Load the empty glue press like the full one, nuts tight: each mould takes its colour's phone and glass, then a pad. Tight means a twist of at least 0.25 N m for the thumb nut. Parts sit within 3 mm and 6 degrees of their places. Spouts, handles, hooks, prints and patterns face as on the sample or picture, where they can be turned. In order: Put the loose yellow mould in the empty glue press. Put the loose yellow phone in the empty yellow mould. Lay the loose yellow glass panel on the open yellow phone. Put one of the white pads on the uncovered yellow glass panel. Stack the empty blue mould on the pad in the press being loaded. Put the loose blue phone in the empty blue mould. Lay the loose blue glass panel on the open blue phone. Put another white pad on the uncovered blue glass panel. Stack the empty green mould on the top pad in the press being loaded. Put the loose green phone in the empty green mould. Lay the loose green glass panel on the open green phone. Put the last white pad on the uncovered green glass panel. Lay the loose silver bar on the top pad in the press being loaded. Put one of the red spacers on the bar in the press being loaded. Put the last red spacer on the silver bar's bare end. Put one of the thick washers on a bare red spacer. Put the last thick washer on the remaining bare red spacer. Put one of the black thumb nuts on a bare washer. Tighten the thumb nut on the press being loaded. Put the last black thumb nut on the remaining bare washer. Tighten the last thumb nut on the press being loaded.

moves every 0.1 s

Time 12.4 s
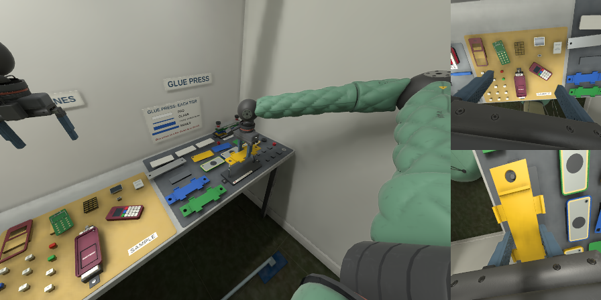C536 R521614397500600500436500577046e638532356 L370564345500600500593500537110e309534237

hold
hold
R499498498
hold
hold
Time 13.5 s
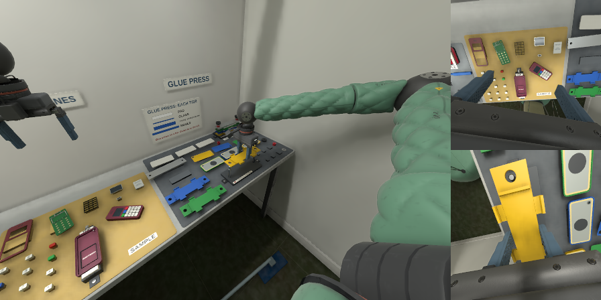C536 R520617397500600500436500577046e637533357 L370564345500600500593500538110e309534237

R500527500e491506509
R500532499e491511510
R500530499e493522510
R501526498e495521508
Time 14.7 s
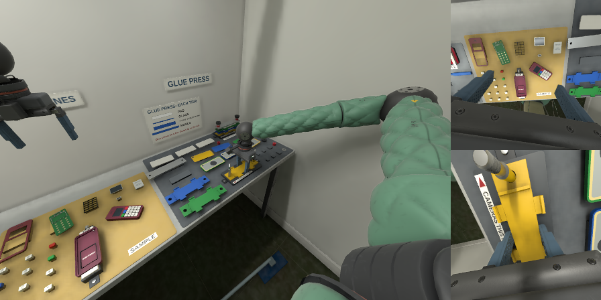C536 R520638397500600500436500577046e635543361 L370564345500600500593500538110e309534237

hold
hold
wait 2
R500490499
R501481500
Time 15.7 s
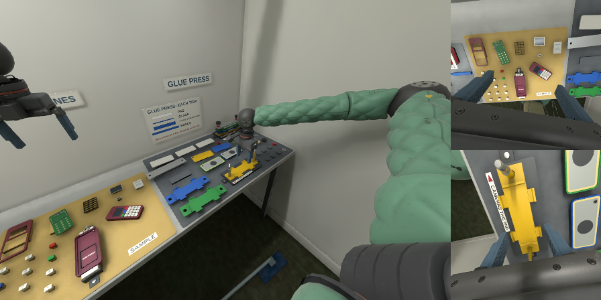C536 R522622401500600500436500576074e637538358 L370564345500600500593500538110e309534237

R513466538500499500500
R515475544500498500500
R517486549e491498507
R517497550501498500500e487498510
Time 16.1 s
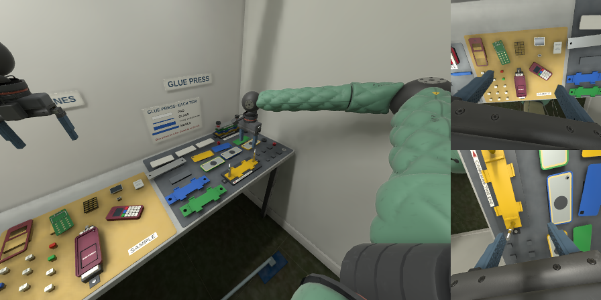C536 R528611419500600499434500575075e637536358 L370564345500600500593500537110e309534237

R517509549501498500500e484502513
R516517547501498500500e482506515
R515525544501498500500e480510517
R515529543e479513518
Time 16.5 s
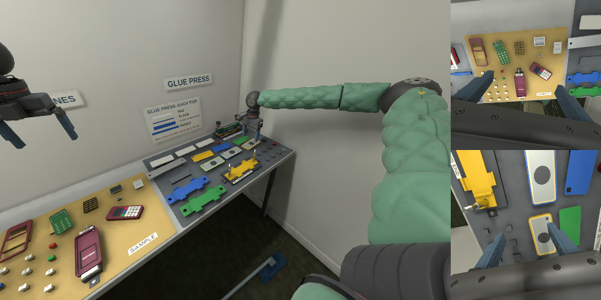C536 R534618439500600500432500573075e633537362 L370563345500600500593500538110e309534237

R513528538501498499500e479511517
R512525534e478511517
R508517524501499500500e483510513
R505510514e487508510
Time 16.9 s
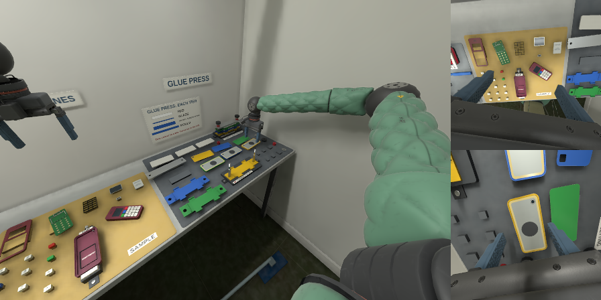C536 R539629453500600500430500572075e627541366 L370563345500600500593500538110e309534236

R502503505e489503508
R501500501
hold
hold
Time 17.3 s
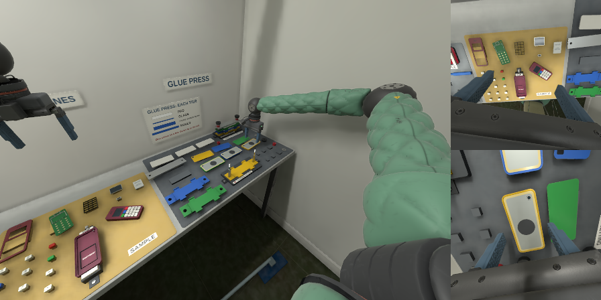C536 R540630455500600500430500572075e626542367 L370564345500600500593500538110e309534237

R500504499
R500510499
R500513498
R499512498
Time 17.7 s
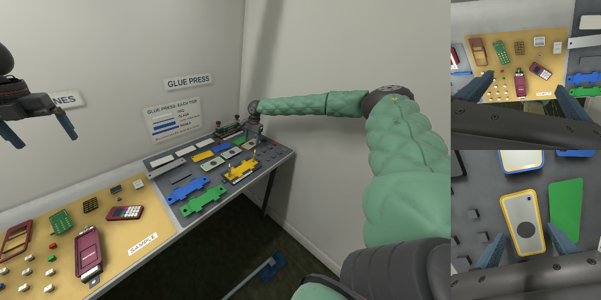C536 R540634455500600500430500572075e626543367 L370564345500600500593500538110e309534237

R500509499
R500507499
R500504499
R499502499
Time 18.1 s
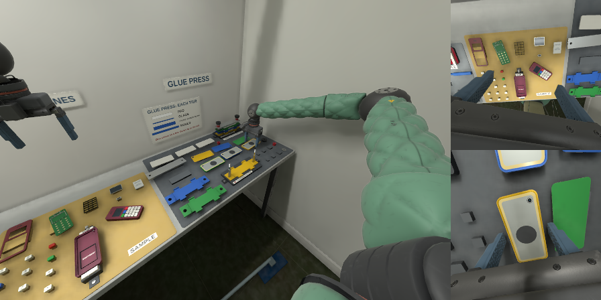C536 R540638455500600500430500572075e626545368 L370564345500600500593500538110e309534237

R500501499
hold
hold
R499498499500500500480
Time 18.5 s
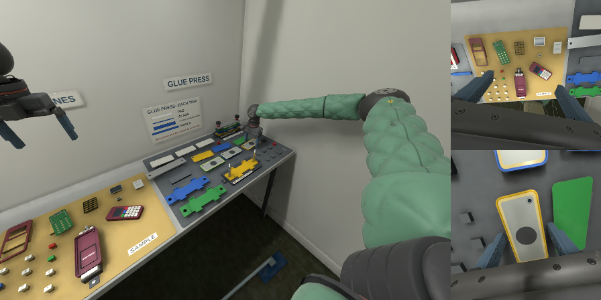C536 R540639455500600500430500572075e625545368 L370564345500600500593500538110e309534237

hold
hold
hold
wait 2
R500489498
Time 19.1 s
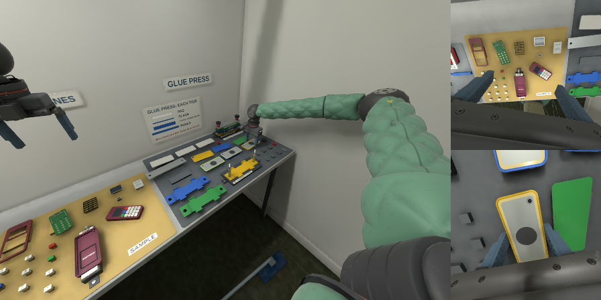C536 R540639455500600500430500572062e625545368 L370564345500600500593500538110e309534237

R500479497e495492502
R498466491
R495458482
R491456470500501500500
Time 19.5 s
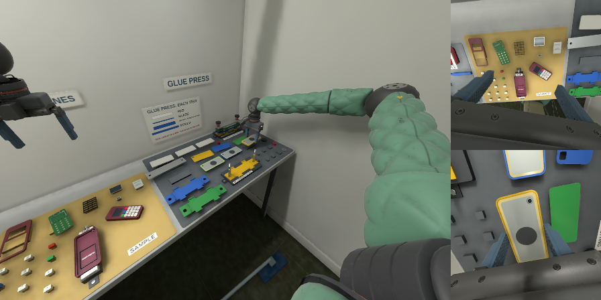C536 R539627452500600501430499572062e628541365 L370563345500600500593500538110e309534236

R487460461499502500500e507487493
R485470454499502500500e507489493
R483477450499502500500e506492494
R482487447499502500500e505496495
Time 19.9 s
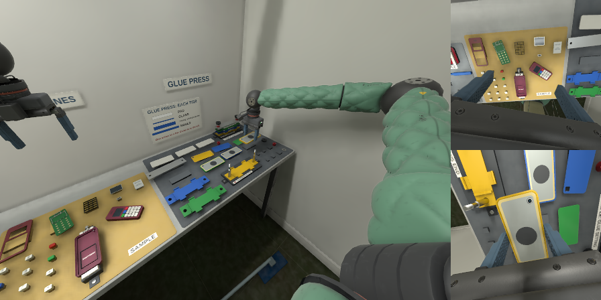C536 R533615434500600500432500574062e634537360 L370564345500600500593500538110e309534237

R481492445500502500500e504497496
R482497444500502500500e502499498
R481498444499502500500e500499500
R483499447499502500500e496497502
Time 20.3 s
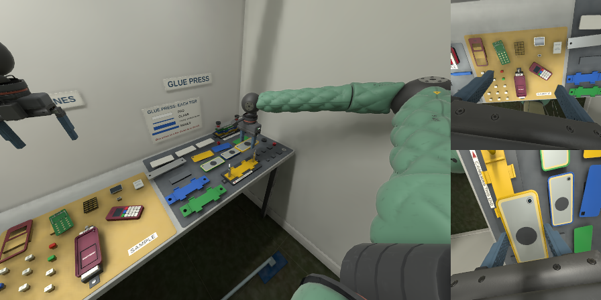C536 R525613412500600501435499576062e638535357 L370564345500600500593500537110e309534237

R484499452499502500500e495497503
R489500466e495500504
R493501478500501500500
R497501490
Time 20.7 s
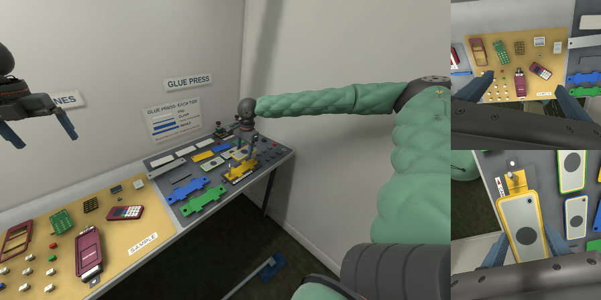C536 R520613398500600500436500577062e638535357 L370564345500600500593500537110e309534237

R499500496
hold
hold
R500503499
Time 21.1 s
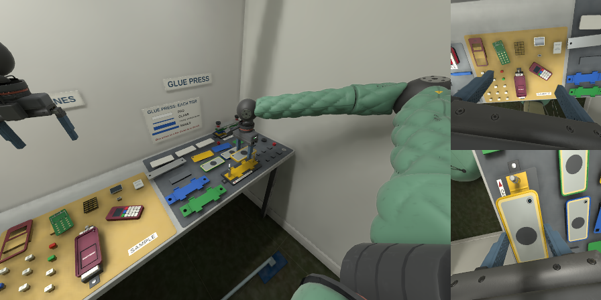C536 R520614397500600500436500577062e638535357 L370564345500600500593500537110e309534237

R500510499500501500500
R500522499
R501531499
R501534499e491509509
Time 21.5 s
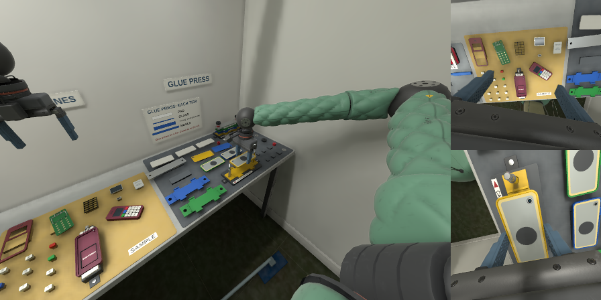C536 R520624397500600500437500578062e637538358 L370564345500600500593500538110e309534237

R500531499e491508509
R499523499e490507509
R500517498e493507507
R500510499e493504506
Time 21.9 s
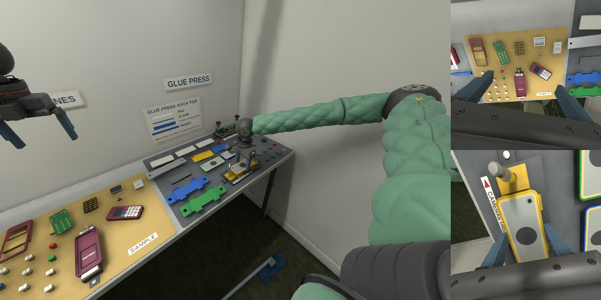C536 R520634397500600500437500578062e636541360 L370564345500600500593500538110e309534237

R500507499e493504506
R500504499e494502505
R500502499
R500501499
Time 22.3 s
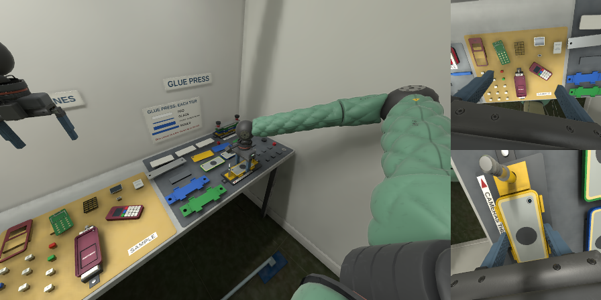C536 R520636397500600500437500578062e635542361 L370563345500600500593500538110e309534237

R500500499500500500512
hold
hold
hold
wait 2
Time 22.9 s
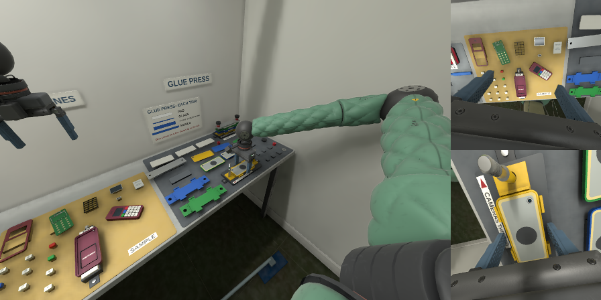C536 R520637397500600500437500578074e635542361 L370563345500600500593500538110e309534237

R500492499
R498484500
R488478505
R476478511500501500496
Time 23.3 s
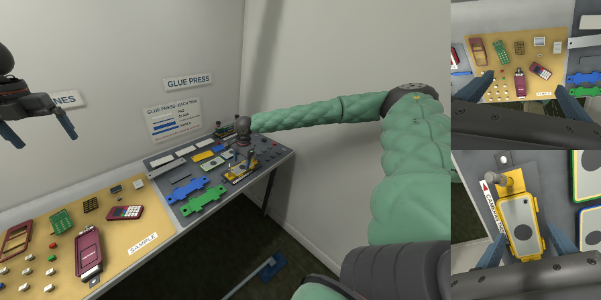C536 R517630398500600500437500578074e634540361 L370563345500600500593500537110e309534237

R464486518500502500500e459488526
R457496522500503500500e451490530
R454500523500503500500e447494530
R454501522500503500500e447498528
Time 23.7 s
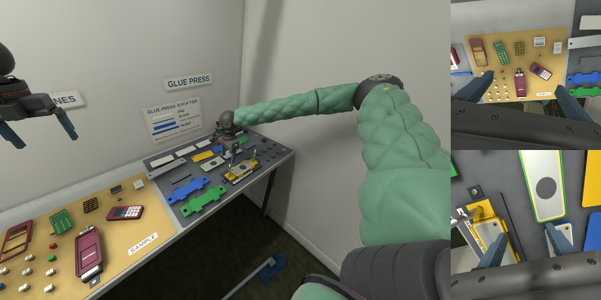C536 R499629408500600499440501580070e618536371 L370564345500600500593500538110e310534237

R454501522501503500500e446501526
R454502522501503501500e448502523
R454502523500503501500e447503521
R456501523
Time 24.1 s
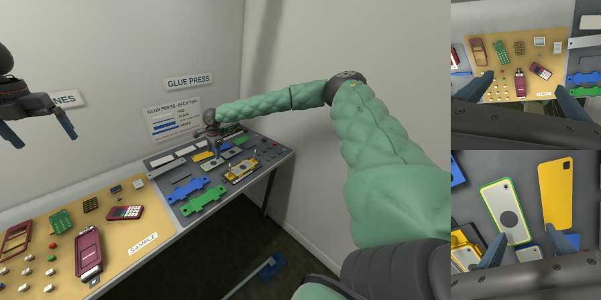C536 R480630417500600499444501583070e598535380 L370564345500600500593500538110e310534237

R459502520501502500500
R464502518501502500500
R475500513
R485499508500501501500
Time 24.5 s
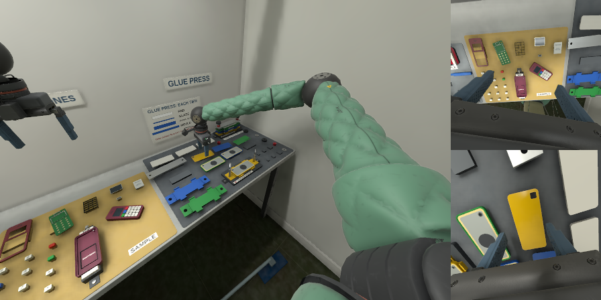C536 R467631424501600499445501584070e582537385 L370564345500600500593500538110e310534236

R494499503
hold
R502499500501500500500
hold
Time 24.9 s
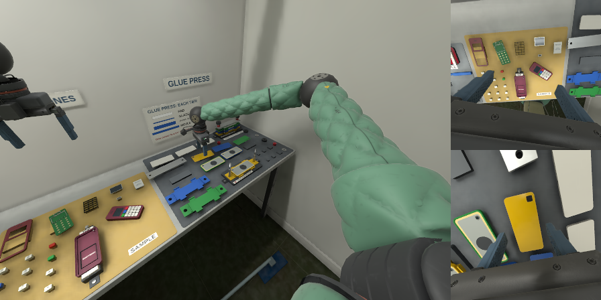C536 R466631425500600500446500584070e581538386 L370563345500600500593500537110e310534236

hold
hold
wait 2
R503499500e493502502
hold
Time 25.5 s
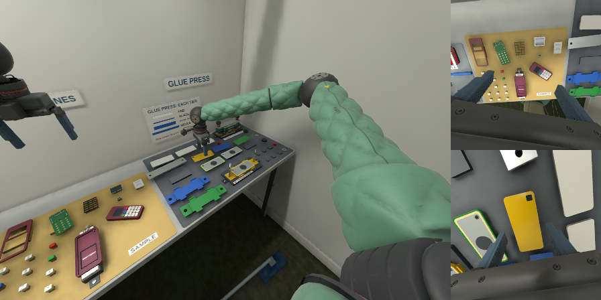C536 R466632425500600500446500584070e581537385 L370564345500600500593500537110e310534236

hold
hold
hold
R501502499
R501507499
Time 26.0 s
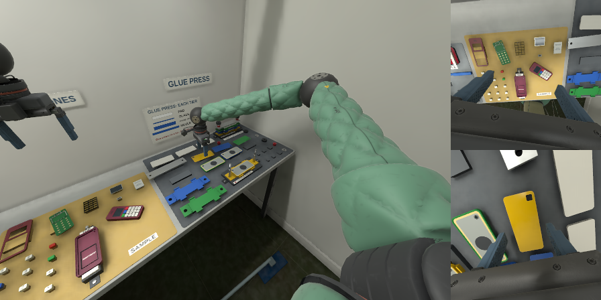C536 R466633425500600500446500584070e581537386 L370564345500600500593500538110e310534236

R501511499
R501512500
R501510500
R501507499
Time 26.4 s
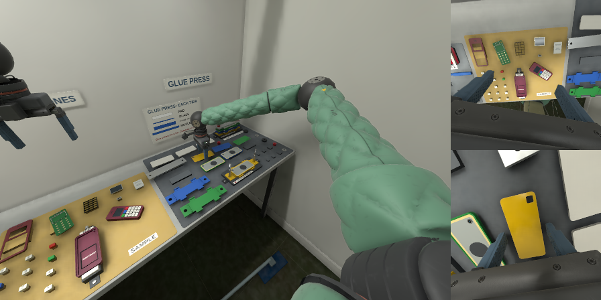C536 R466638425500600500446500584070e580540386 L370564345500600500593500538110e310534236

R501503499
R502502499
R501501500
R501501500
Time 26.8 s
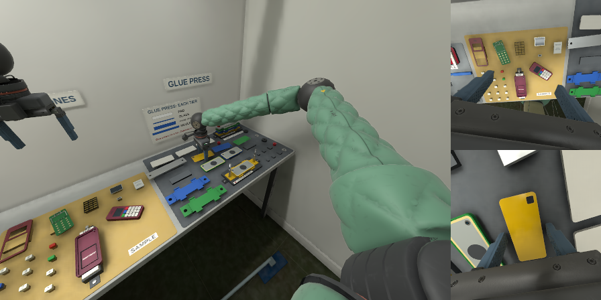C536 R466639425500600500446500584070e580541386 L370564345500600500593500538110e310534236

hold
R502499499500500500482
hold
hold
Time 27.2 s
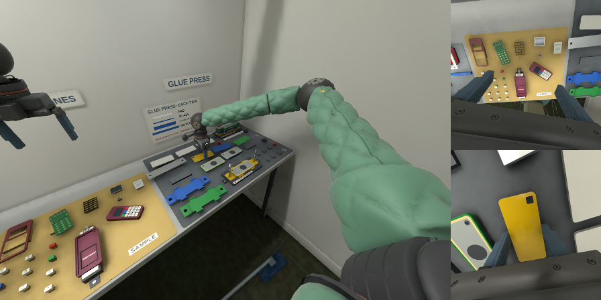C536 R466639425500600500446500584055e580541386 L370564345500600500593500538110e310534236

hold
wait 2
R501490500e493498501
R502480499e495493500
R508468496e505489497
